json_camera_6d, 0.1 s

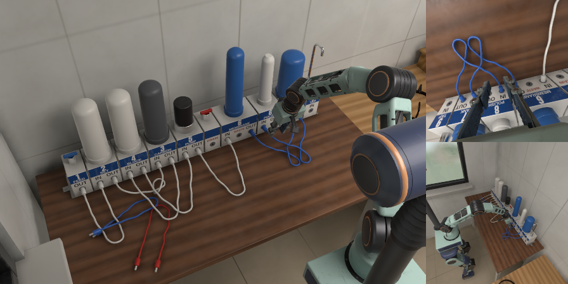R 242 -44 1645, -12 42 90, -91 31 -26, 37. Base. Camera 1298, -1 -68 -74
{"arm": {"position": [0.242, -0.044, 1.645], "rotation": [0.391, 0.853, -0.347, -0.913, 0.311, -0.265], "gripper": 0.037}, "base": [0.000, 0.000, 0.000]}

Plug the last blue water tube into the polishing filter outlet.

{"arm": {"position": [0.251, -0.036, 1.626], "rotation": [0.391, 0.849, -0.355, -0.913, 0.309, -0.267], "gripper": 0.037}, "base": [0.000, 0.000, 0.000]}
